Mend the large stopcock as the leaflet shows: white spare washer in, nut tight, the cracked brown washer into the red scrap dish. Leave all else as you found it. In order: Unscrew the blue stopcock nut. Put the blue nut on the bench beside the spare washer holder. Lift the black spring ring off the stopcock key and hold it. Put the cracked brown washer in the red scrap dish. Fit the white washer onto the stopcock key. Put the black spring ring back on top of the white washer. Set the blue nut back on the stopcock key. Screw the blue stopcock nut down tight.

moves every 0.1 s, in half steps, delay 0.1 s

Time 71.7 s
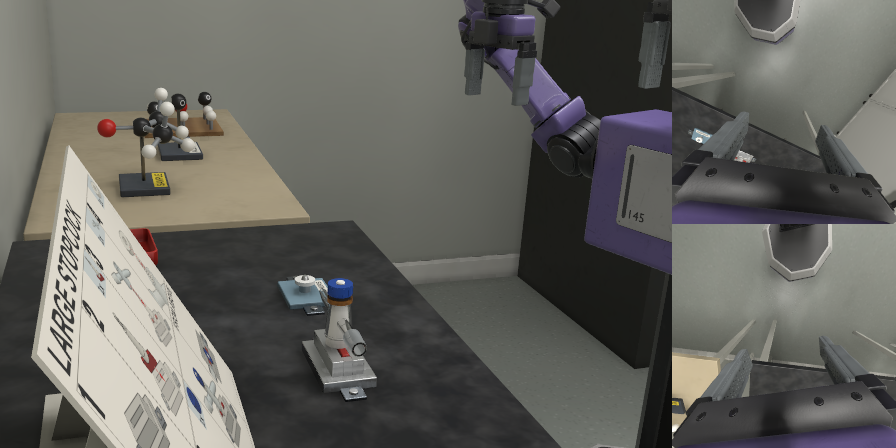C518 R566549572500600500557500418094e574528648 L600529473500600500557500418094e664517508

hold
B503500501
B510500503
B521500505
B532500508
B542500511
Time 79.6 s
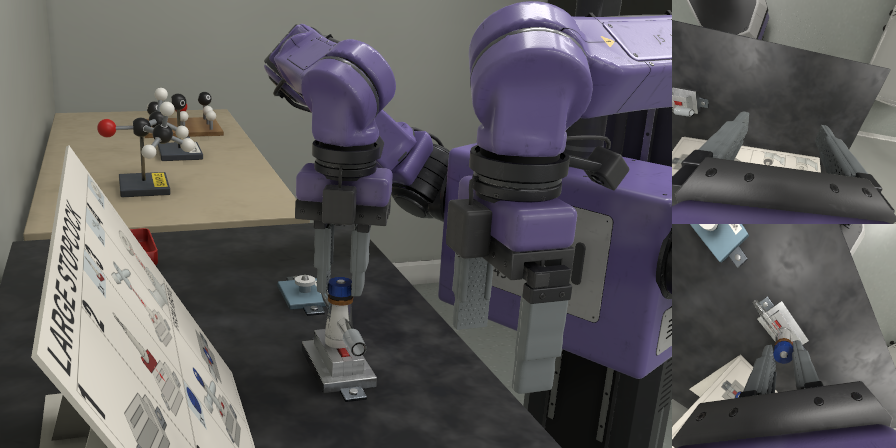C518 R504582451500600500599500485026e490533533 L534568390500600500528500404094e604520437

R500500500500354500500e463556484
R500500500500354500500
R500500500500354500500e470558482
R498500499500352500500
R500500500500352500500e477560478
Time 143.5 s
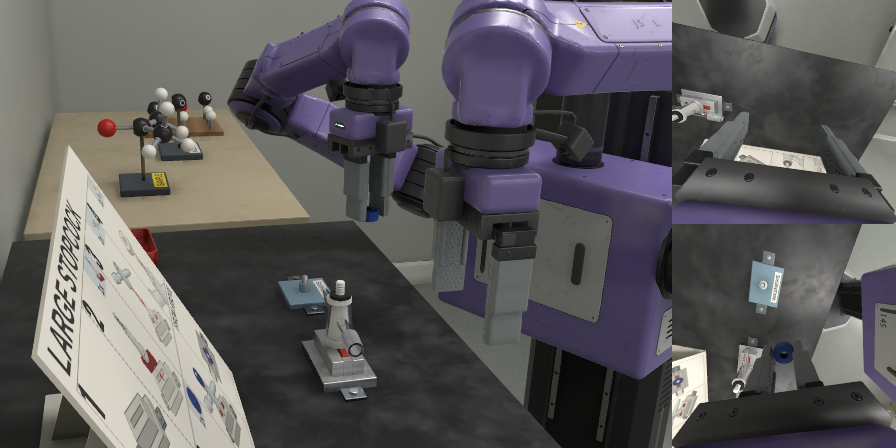C518 R512572483500600501572499570027e474547553 L533566403500600500528500404094e608518438

R478502409497370501500e514502429 L539496435
R478502411498370499500e518498435 L529498455
R479502412497372501500e522494436 L516498476
R479502414497372501500e524498436
R481506421497372501500e522502442
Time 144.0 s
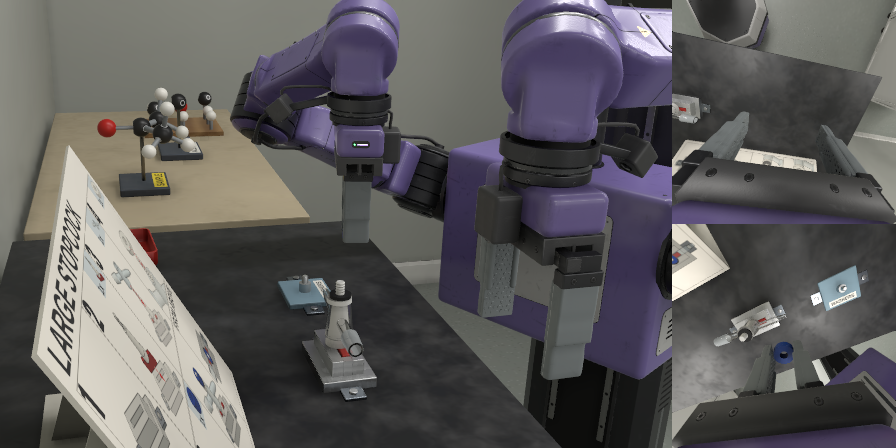C518 R508572465501600501488499599027e477549538 L540566391500600500528500404094e612520433

R482510429497370501500e521504448
R486514443497370501500e516508457 L500498500
R488518457497376501500e510514468
R492520472500400500500e505514478
R495520484500430500500e500516487
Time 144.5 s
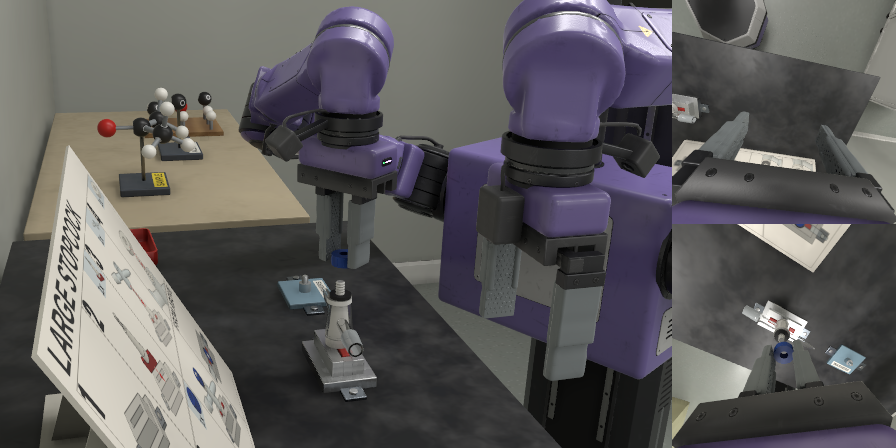C518 R505574453500600500419500558027e481550527 L540566391500600500528500404094e612520433

R498512493500462500500
hold
hold
R500500500
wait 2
R499502502
R499506502
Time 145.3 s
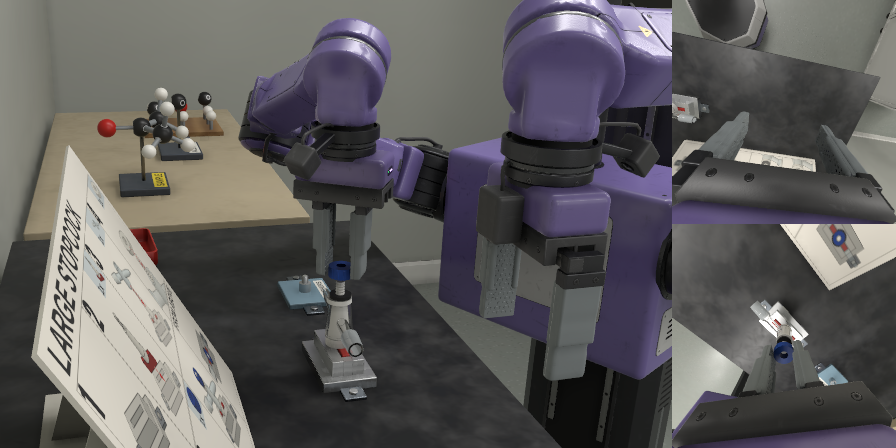C518 R504577450500600500405500530027e481552525 L540566391500600500528500404094e612520433

R499510502
R500510500500498500500
R500510500
R502508501
R502508501
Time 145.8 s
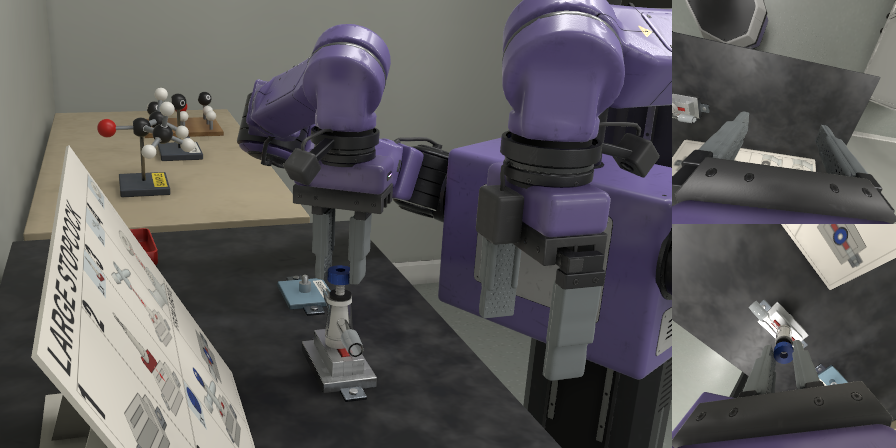C518 R504578451500600500404500529027e480553525 L540566391500600500528500404094e612520433

hold
R500504500 L500500500
R500506500
R500500500 L500500500
hold
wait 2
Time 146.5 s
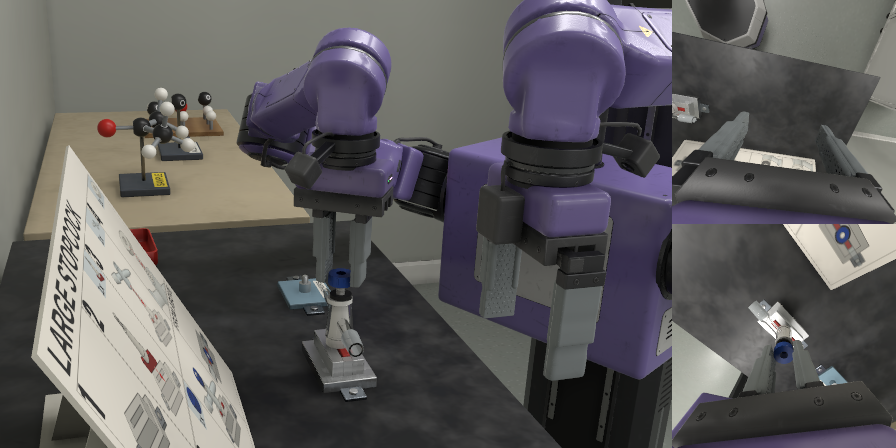C518 R504579451500600500404500529027e480553525 L540566391500600500528500404094e612520433

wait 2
R500500500500544500500
R500502500500588500500
R500502500498624499500e512454523
R500502500498636499500
R500502500498636499500e517454520
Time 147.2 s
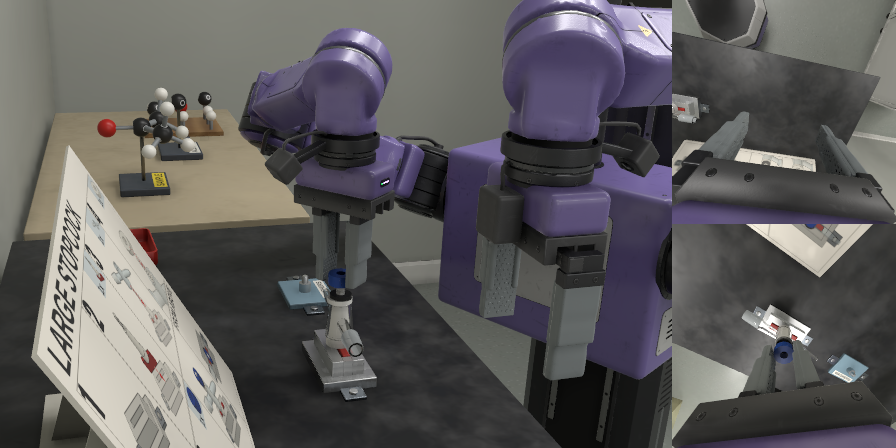C518 R504579451500600500421500562027e481549527 L540566391500600500528500404094e612520433

R500502500500638500500
R500502500500638500500
R500502500500638500500e528452517
R500502500500638500500
R500502500500636500500
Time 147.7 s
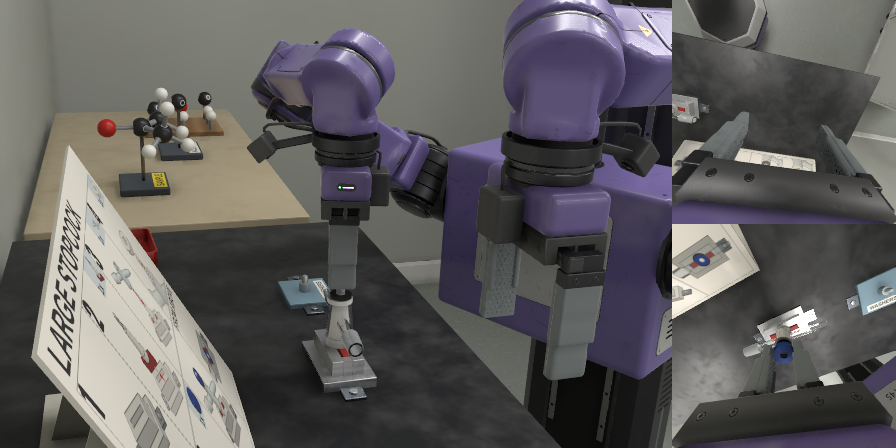C518 R504579451500600500508500600027e486538532 L540566391500600500528500404094e612520433

R498502499500638500500e538454512
R498502499498638499500
R500502500500638500500
R500502500500636500500e548458507
R500502500500636500500
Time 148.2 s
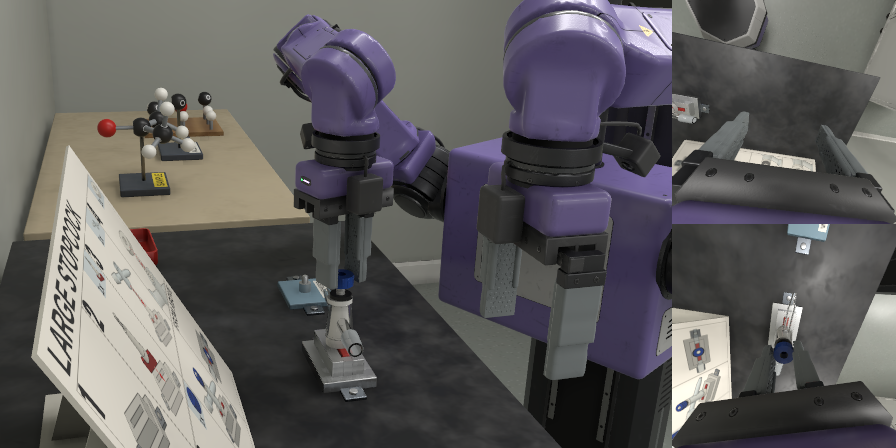C518 R504579451500600499587500549027e494529534 L540566391500600500528500404094e612520433

R500502500500638500500
R500502500500638500500e556464501
R500502500500638500500
R500502500500638500500
R500502500500638500500e561472494
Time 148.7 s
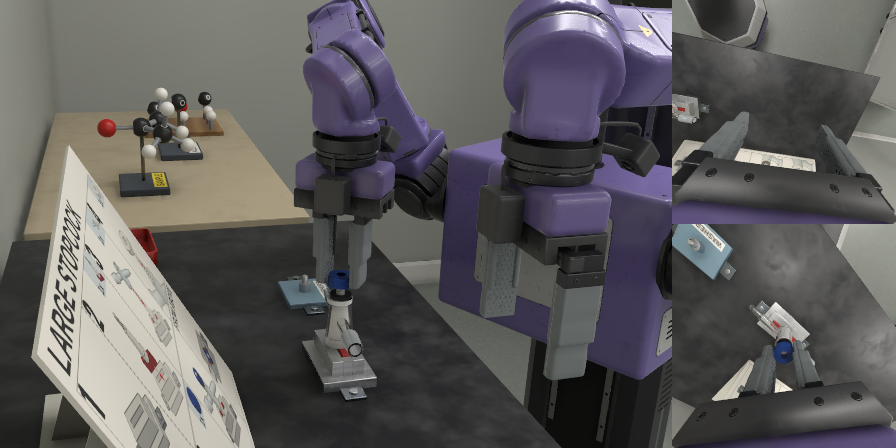C518 R504579451500600500589500455027e506521535 L540566391500600500528500404094e612520433

R500502500500638500500
R500502500500636500500
R500502500500636500500
R500502500500636500500e565488487
R500502500499638502500
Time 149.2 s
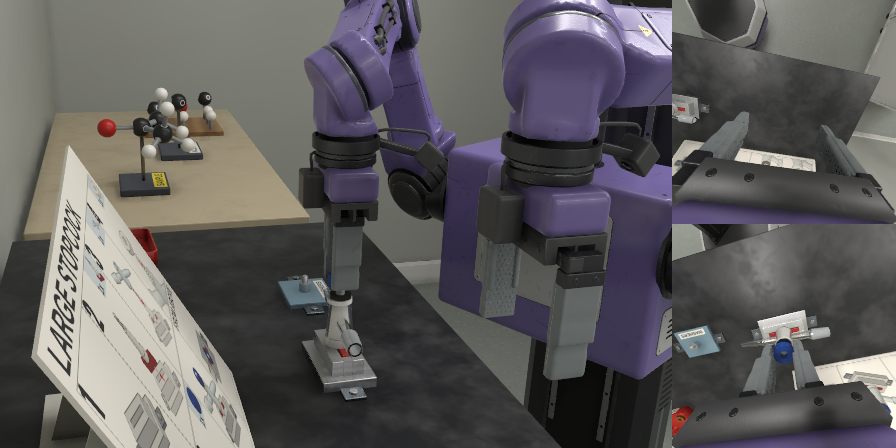C518 R504579451500600500513500401027e519516533 L540566391500600500528500404094e612520433

R500502500499638502500
R500502500500638500500
R500502500500630500500
R500502500500594500500
hold
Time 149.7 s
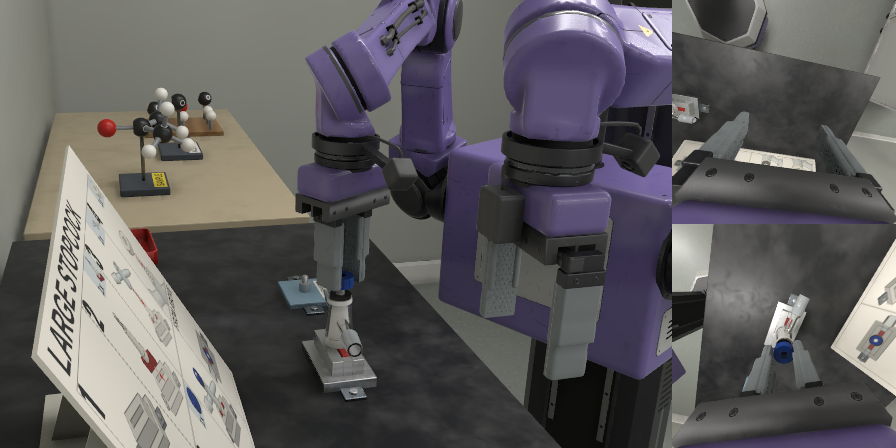C518 R504580451500600500425500434027e532515529 L540566391500600500528500404094e612520433

hold
R500502500500504500500
hold
hold
hold
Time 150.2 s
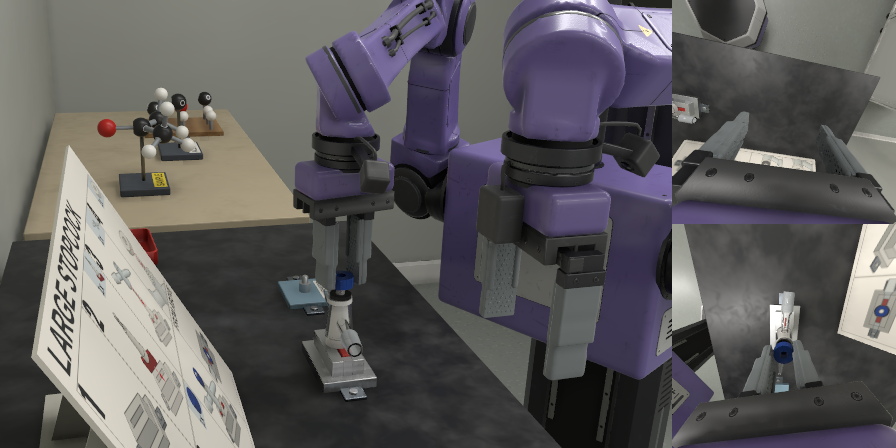C518 R504580451500600500412500453027e535515528 L540566391500600500528500404094e612520433

R500502500500498500510
hold
hold
hold
R499498502500476500500e483498507
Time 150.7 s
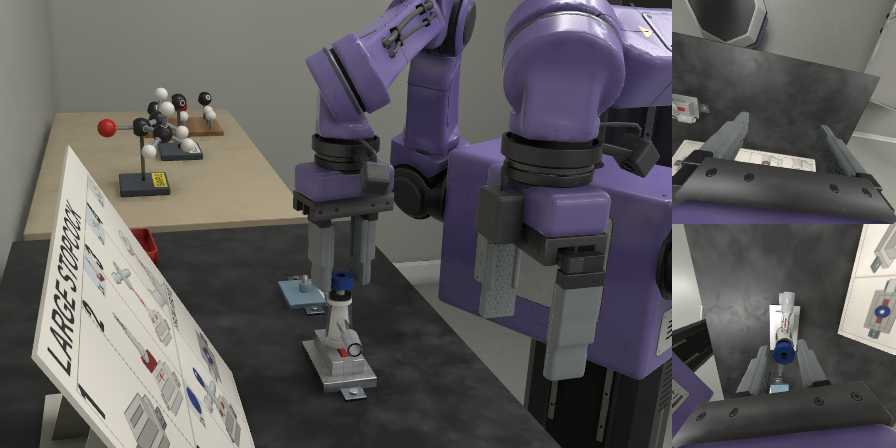C518 R504580451500600500412500452037e535515528 L540566391500600500528500404094e612520433

R499498502500430500500
R500500500500388500500
R498500499500362500500
R500500500502356501500
R500498500500354500500e429508520
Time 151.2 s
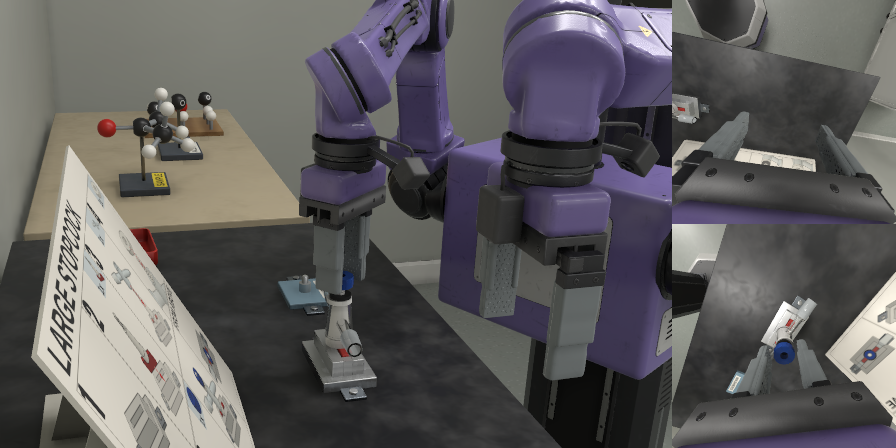C518 R504580451500600500455500411037e528515530 L540566391500600500528500404094e612520433

R500500500500352500500
R500500500500352500500
R498500499500352500500e429522513
R500500500500354500500
R500500500500354500500e428530509
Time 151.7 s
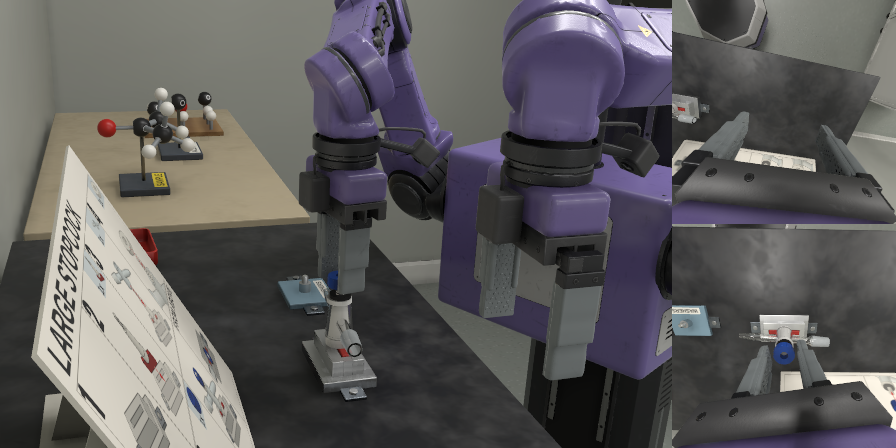C518 R504580451500600500555500416037e514517534 L540566391500600500528500404094e612520433

R500500500502354501500
R500500500502352501500e432538502
R500498500500352500500
R500500500500352500500
R500500500500354500500e445546495
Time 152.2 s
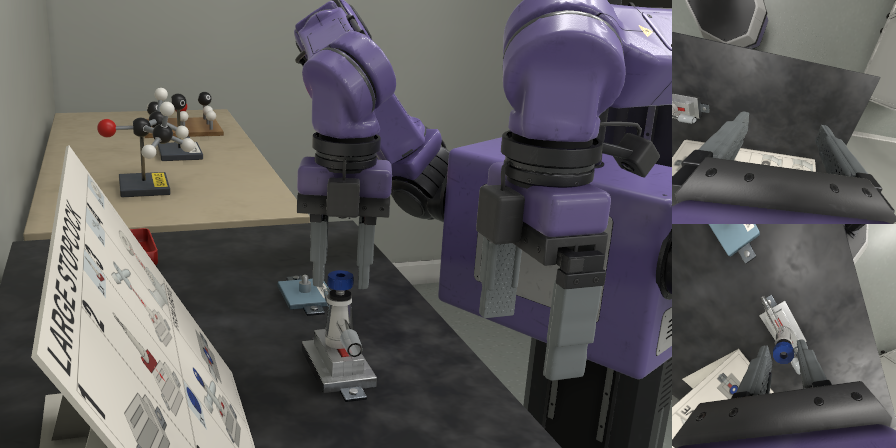C518 R504580451500600500600500506037e500524535 L540566391500600500528500404094e612520433

R500500500500354500500
R500500500500354500500e450552491
R500500500500354500500
R500500500499354502500e459554485
R500500500501352503500
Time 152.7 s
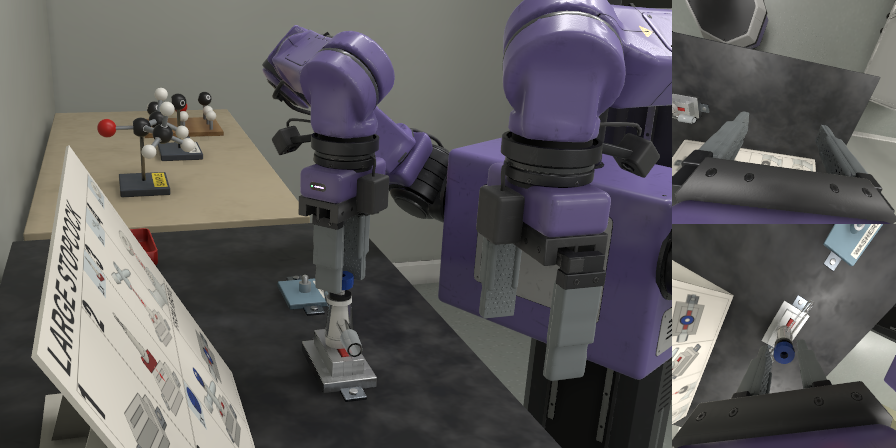C518 R504580451500600499545500589037e490534533 L540566391500600500528500404094e612520433

R500500500501352503500e464558480
R500500500502352501500
R500500500500354500500
R500500500500354500500e477556478
R500500500500354500500
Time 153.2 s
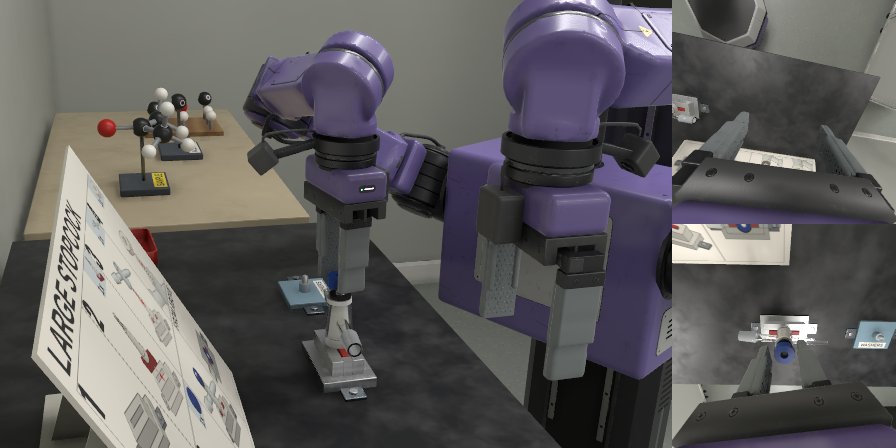C518 R504580451500600500445500584037e483545529 L540566391500600500528500404094e612520433

R502500501502354501500e483560474
R500500500502354501500e490544480
R500500500502354501500e495524488
R500500500500352500500e499508496
R502500501500352500500e499506497
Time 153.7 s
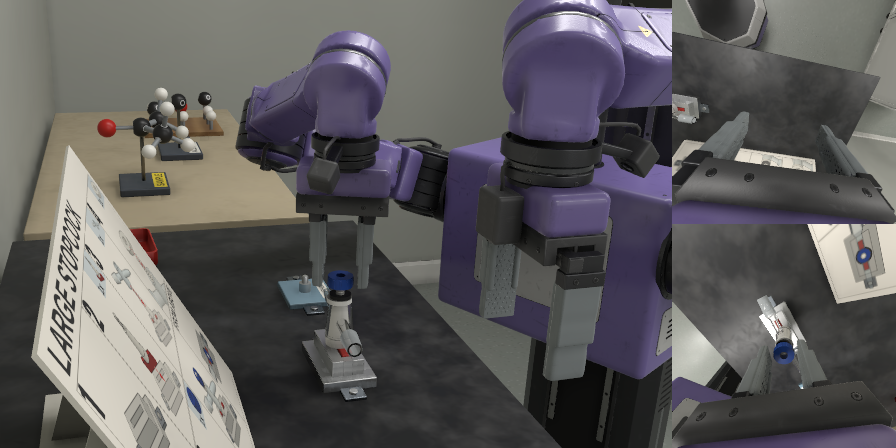C518 R504580451500600500400500495037e480555525 L540566391500600500528500404094e612520433

R502500501500352500500
R500500500500378500500
R500500500500422500500
hold
hold
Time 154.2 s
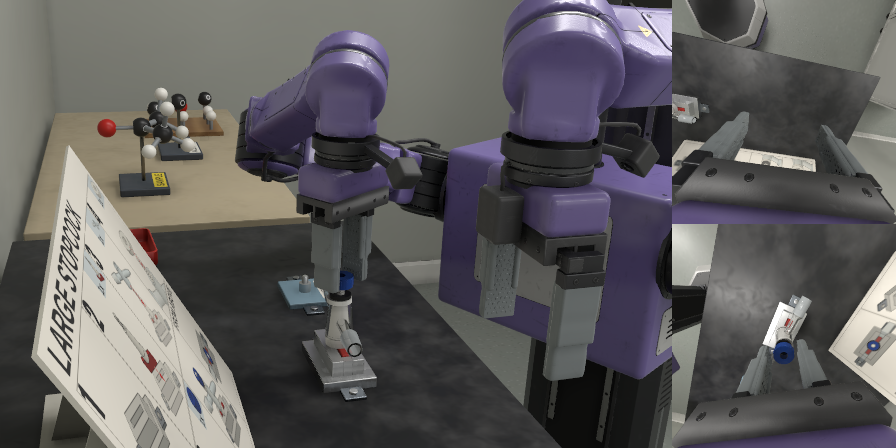C518 R504579450500600500438500422037e479558523 L540566391500600500528500404094e612520433

R500500500500500500485
hold
hold
hold
R500502500500524500500
R500502500500570500494
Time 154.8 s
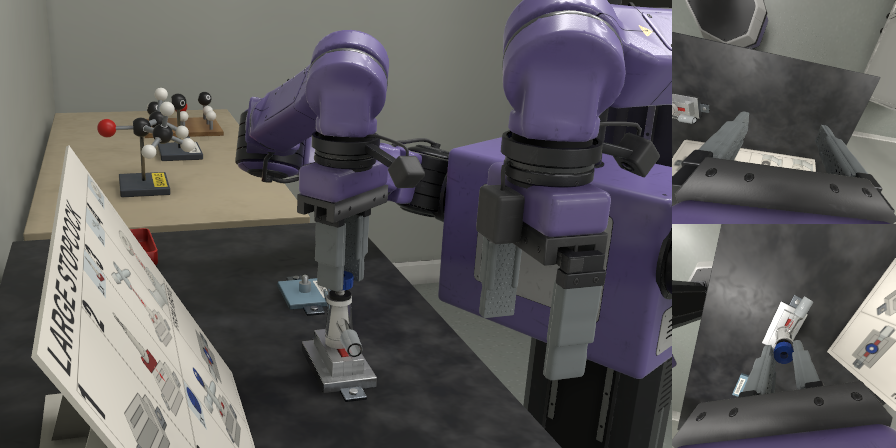C518 R504579451500600500439500421027e479558523 L540566391500600500528500404094e612520433

R499502502500612500500e507460519
R500502500500638500500
R500502500500646500500
R500502500500648500500e516446522
R500502500500648500500
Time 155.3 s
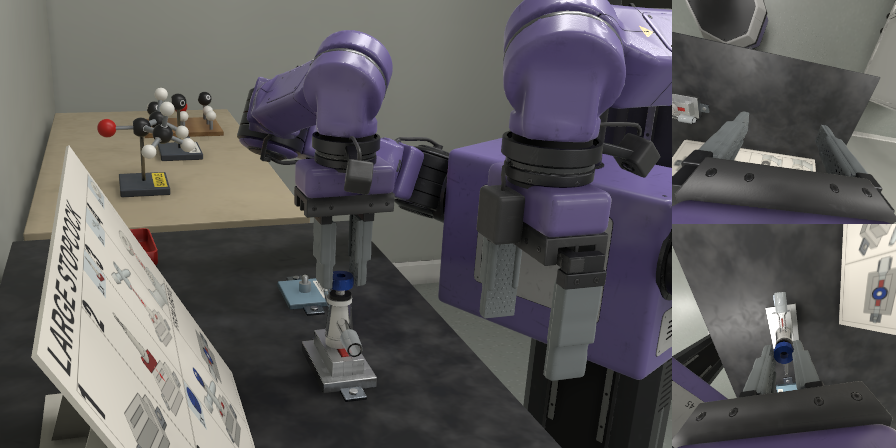C518 R504579451500600500402500479027e481550527 L540566391500600500528500404094e612521433

R500502500500646500500
R500502500498646499500
R500502500498646499500e529448520
R500502500498646499500
R500502500500648500500
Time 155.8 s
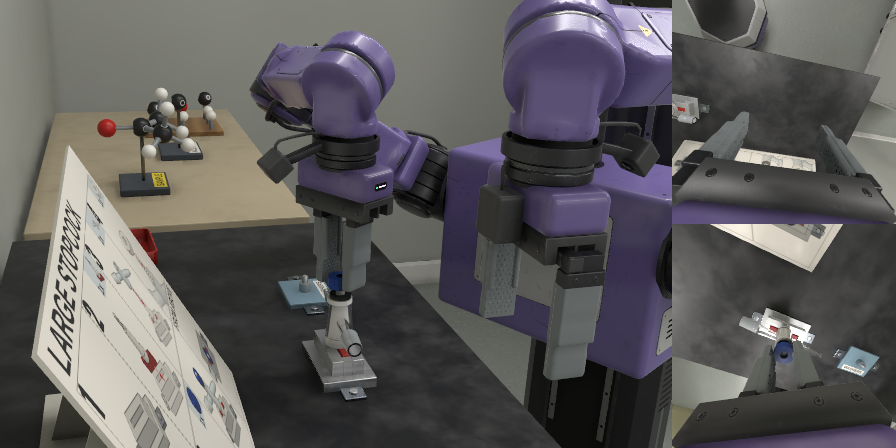C518 R504580451500600500433500574027e486539531 L540566391500600500528500404094e612520433

R500502500500648500500e540452513
R500502500498648499500
R500502500498646499500
R500502500498646499500
R500502500500646500500e553456504
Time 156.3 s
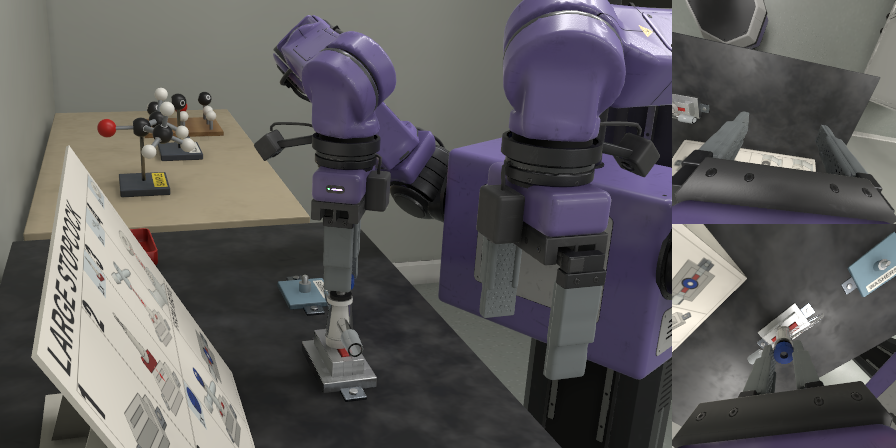C518 R504580451500600499521501598027e494529534 L540566391500600500528500404094e612520433

R500502500500648500500
R500502500500648500500
R500502500500648500500
R500502500500646500500e567470494
R500502500500646500500
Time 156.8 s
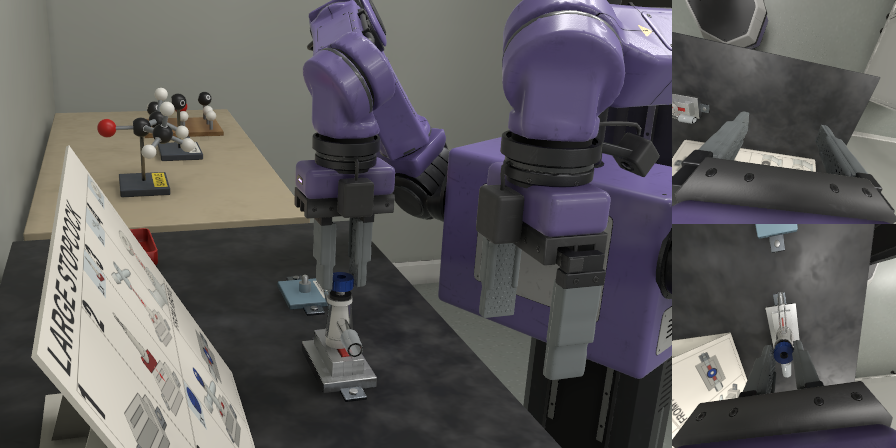C518 R504580451500600499598500521027e507520535 L540566391500600500528500404094e612520433

R498502499500646500500
R498502499500648500500
R500502500500648500500
R500502500499648502500e568490484
R500502500499646502500e550494486
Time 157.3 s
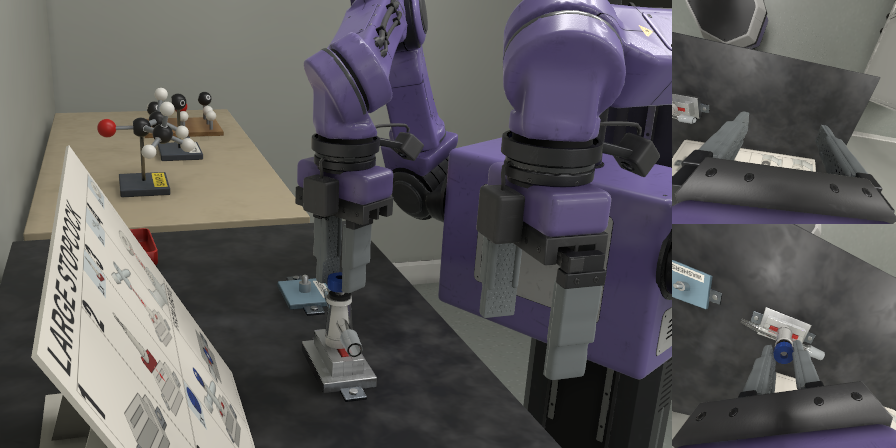C518 R504580451500600500567500426027e521515532 L540566391500600500528500404094e612520433

R500502500499646502500e525498493
R500502500500646500500e507500498
R498502499498648499500e497500501
R498502499498648499500e509500497
R499502502498648499500
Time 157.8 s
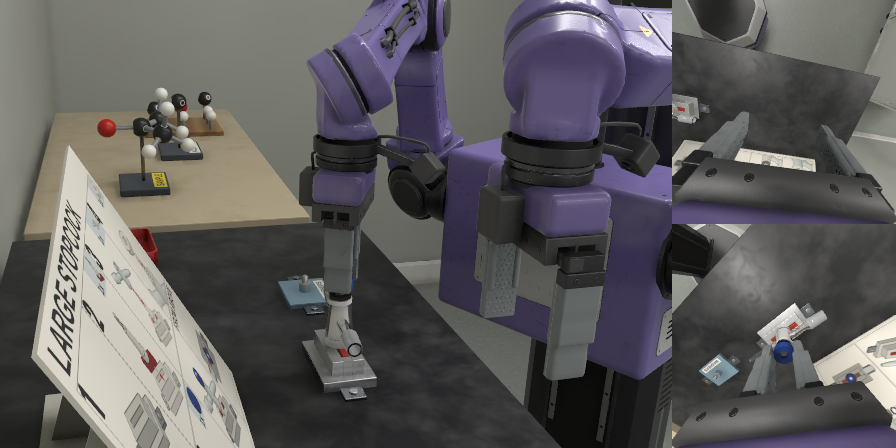C518 R504580451499600500480500402027e527515531 L540566391500600500528500404094e612520433

R500502500500622500500
R500502500499578502500
hold
hold
hold
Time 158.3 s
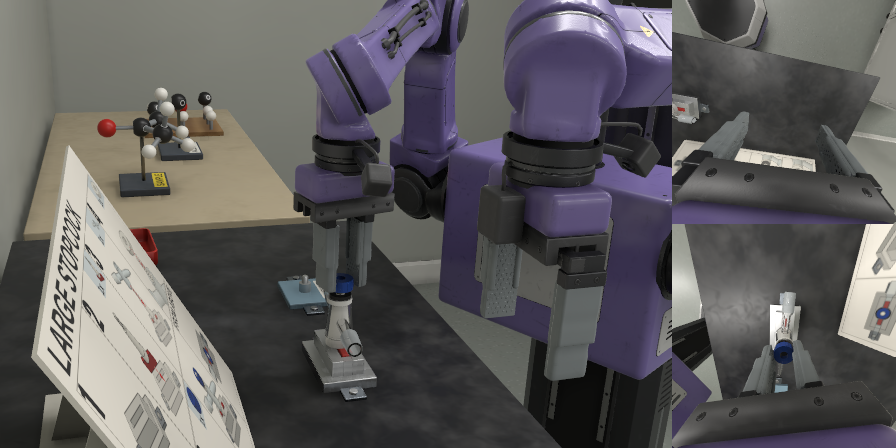C518 R504580451500600500412500452027e533515529 L540566391500600500528500404094e612520433

hold
R499502502500500500510
hold
hold
hold
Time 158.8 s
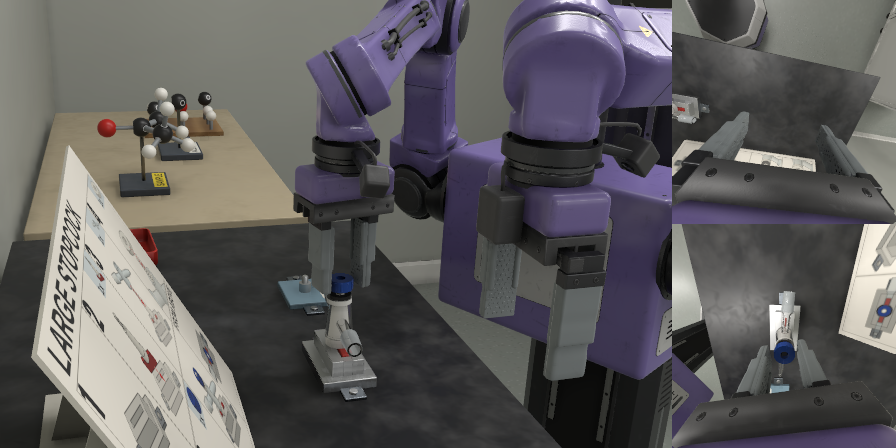C518 R504581451500600500412500453037e533515529 L540566391500600500528500404094e612520433

R501498498500474500500
R501500498500430500500
R500500500500386500500
R498500499500362500500e435502521
R500500500500354500500
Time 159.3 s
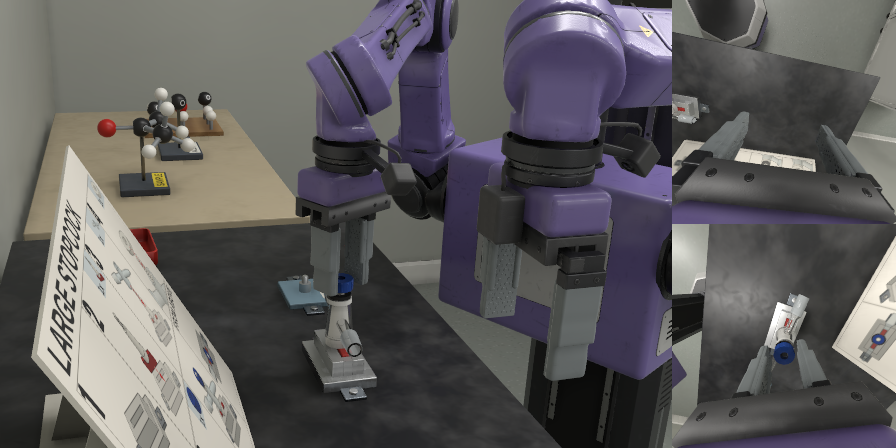C518 R504581451500600500437500422037e529515530 L540566391500600500528500404094e612520433

R500500500500354500500
R500500500502352501500e428516517
R500500500502352501500
R500500500502352501500
R498500499500354500500e430530509
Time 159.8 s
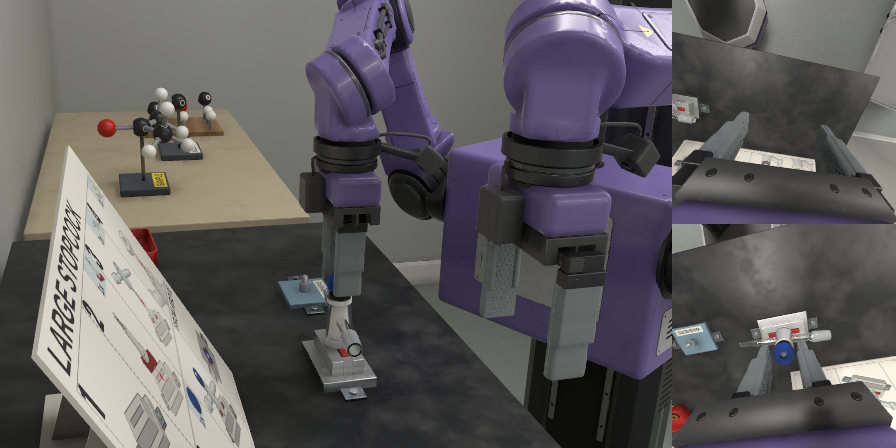C518 R504581451499600500536500407037e515517533 L540566391500600500528500404094e612520433

R500498500500354500500
R500500500500354500500
R500500500500354500500e435540501
R500500500502354501500
R500500500502354501500
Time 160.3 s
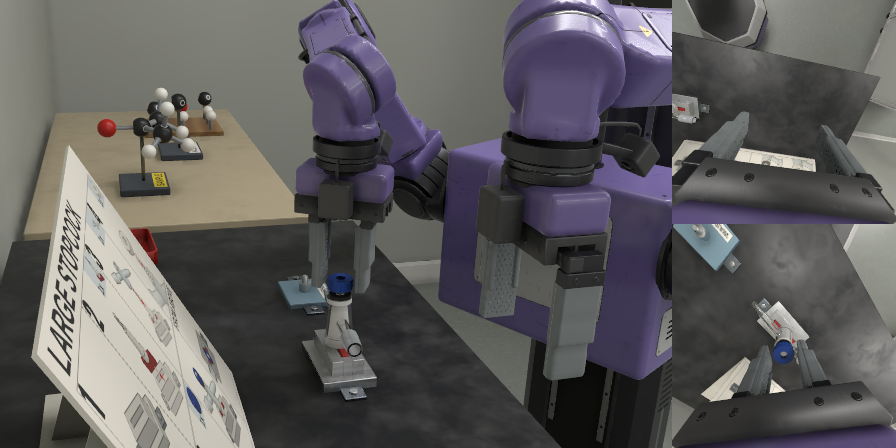C518 R504580451499600499599500484037e501523535 L540566391500600500528500404094e612520433

R500500500502352501500e445548493
R500500500500352500500
R500500500500352500500e449554488
R500500500500354500500
R500500500502354501500e461556484
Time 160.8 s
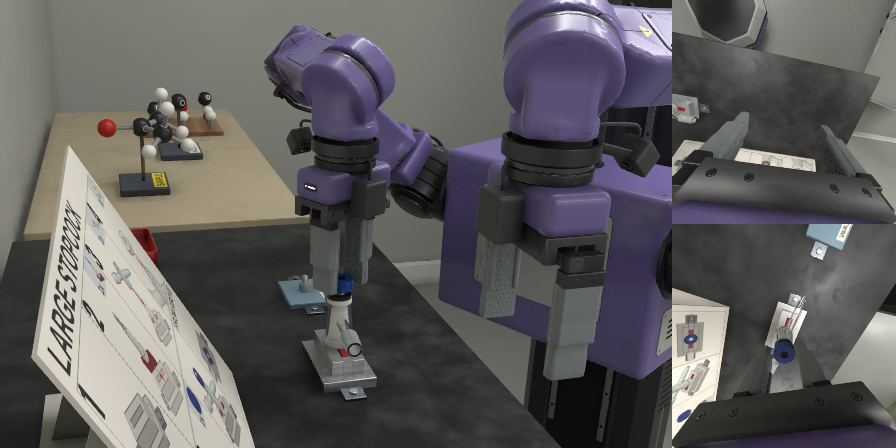C518 R504580451500600499563501578037e490533533 L540566391500600500528500404094e612520433

R500500500502354501500
R500500500502354501500
R500500500500354500500e472556481
R500500500500352500500
R500500500500352500500e476562478
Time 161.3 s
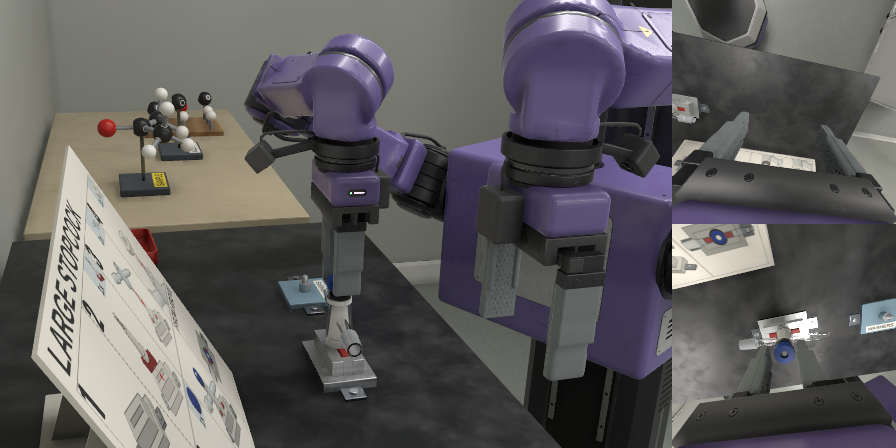C518 R504580451500600500464500593037e483544530 L540566391500600500528500404094e612520433

R500500500500352500500
R502500501500354500500
R500500500500354500500e492536485
R500500500502354501500e499518491
R500500500501352503500e501504496
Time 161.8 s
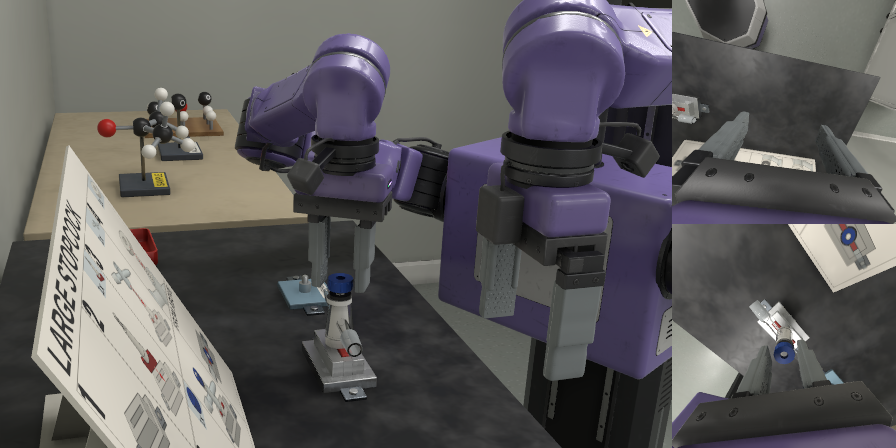C518 R504580451500600500401500516037e479555525 L540566391500600500528500404094e612520433

R502500501502352501500
R502500501500352500500
R500500500500378500500
R500500500500422500500
hold
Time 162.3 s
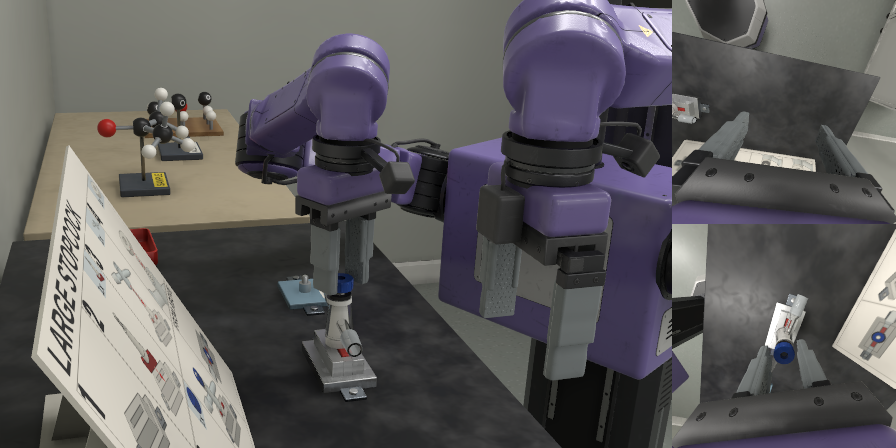C518 R504580451500600500433500426037e479559523 L540566391500600500528500404094e612520433

hold
R500500500500500500485
hold
hold
hold
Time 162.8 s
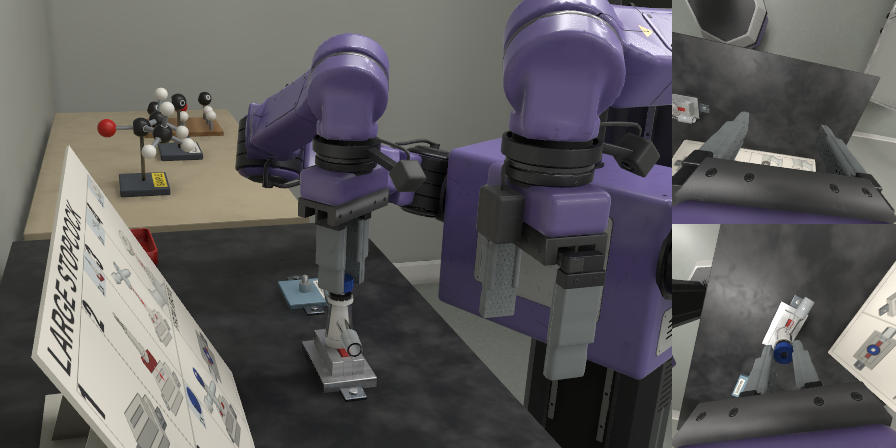C518 R504580451500600500439500420027e479560523 L540566391500600500528500404094e612520433

R500500500500526500500
R500502500500570500500
R500502500500612500500
R499502502498638499500e505454525
R499502502498646499500
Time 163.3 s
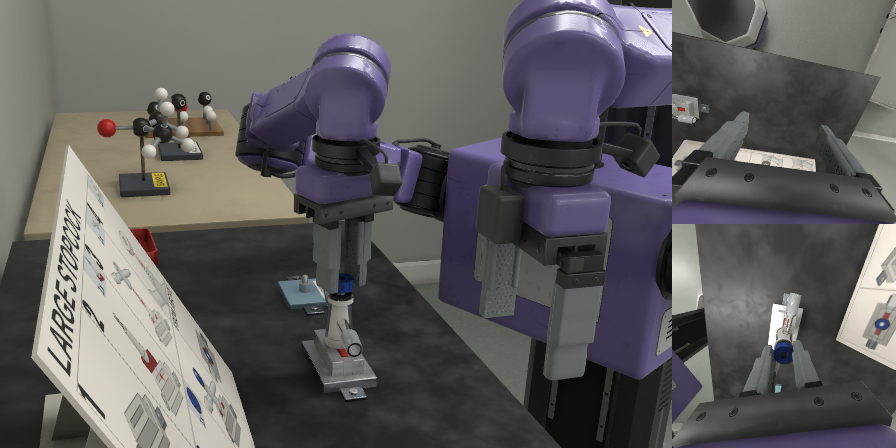C518 R504580451500600500419500442027e480557524 L540566391500600500528500404094e612520433

R500502500500646500500
R500502500500646500500
R500502500500646500500e523444522
R500502500500648500500
R500502500500648500500
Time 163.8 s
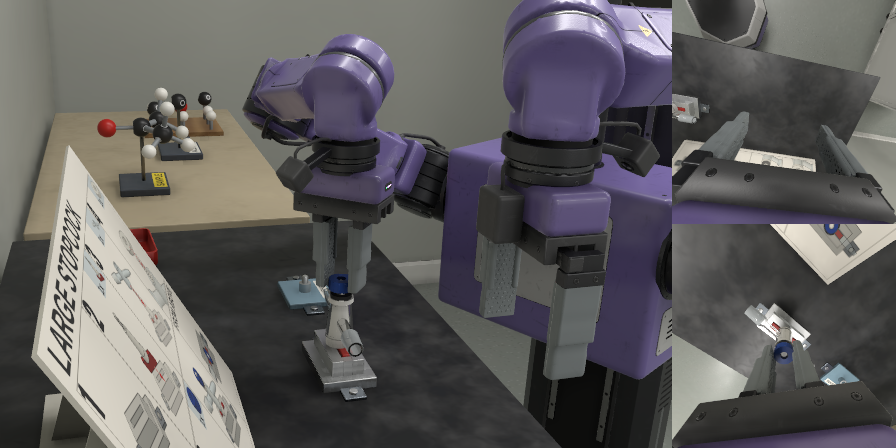C518 R504580451500600500408500540027e483545529 L540566391500600500528500404094e612520433

R500502500500648500500e530448518
R500502500498646499500
R500502500498646499500
R500502500498646499500e542450513
R501502498500648500500
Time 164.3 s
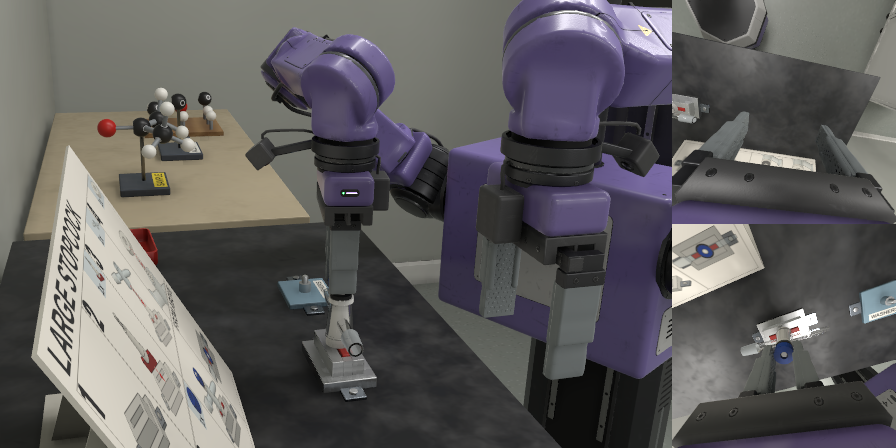C518 R504581451500600499500501600027e489534533 L540566391500600500528500404094e612520433

R501502498500648500500
R501502498500648500500e551456505
R500502500498646499500
R500502500498646499500
R500502500498646499500
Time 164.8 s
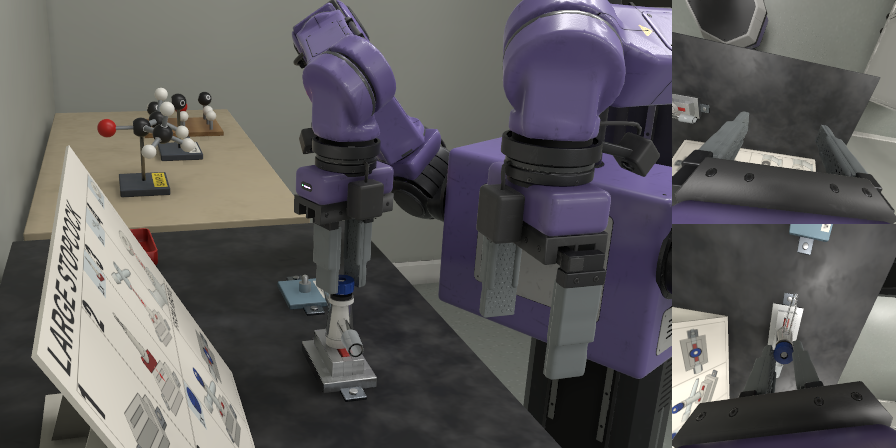C518 R504581451500600499586501550027e499524535 L540566391500600500528500404094e612520433

R501502498500648500500
R501502498500648500500e568472490
R499502497500648500500
R498502499500646500500
R498502499500646500500
